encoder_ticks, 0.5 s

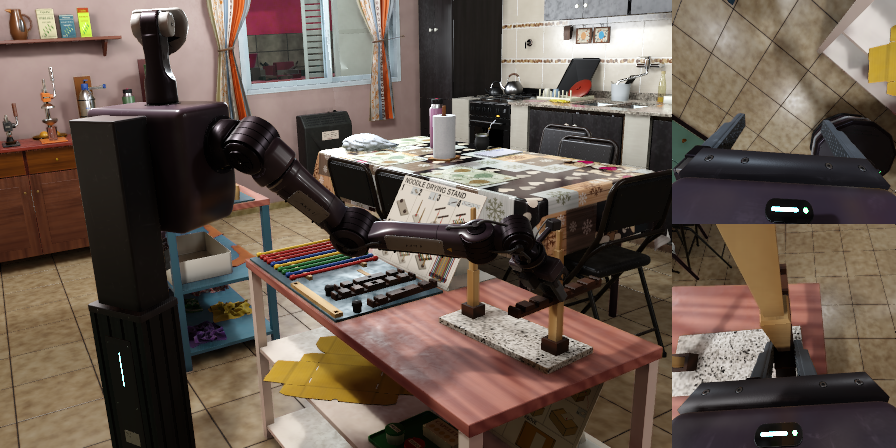R joints 31 30 84 61 -18 -73 -45, 370 -806 160, 55 -29 -78, -46 -89 1, 27. L joints -2 -3 39 104 -5 -92 -35, 386 462 65, 13 9 -99, 0 -100 -9, 110. Torso joints 742. Base. Camera -1013 -1063 725, 83 49 -27, 49 -87 -5
2403,2387,3009,2748,1844,1215,1541,27,2030,2018,2492,3231,1995,997,1655,110,742,0,0,2048

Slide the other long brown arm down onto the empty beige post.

2404,2387,3005,2753,1846,1207,1544,39,2030,2018,2492,3231,1995,997,1655,110,742,0,0,2048
